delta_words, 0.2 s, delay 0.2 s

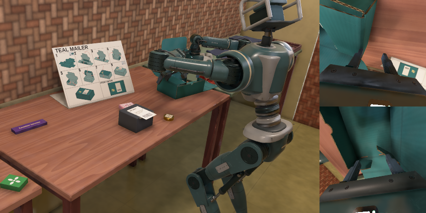R 266 632 1933, 3 100 -6, -71 7 70, 73. L 83 631 1762, -29 84 46, -71 13 -69, 54. Base. Camera 723, 4 41 91, 99 -10 0

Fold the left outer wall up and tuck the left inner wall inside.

R right 23 down 10 away 11 tipnear 3 tipright 3 close 1 L right 2 down 6 away 2 tipnear 1 open 1 B500500500
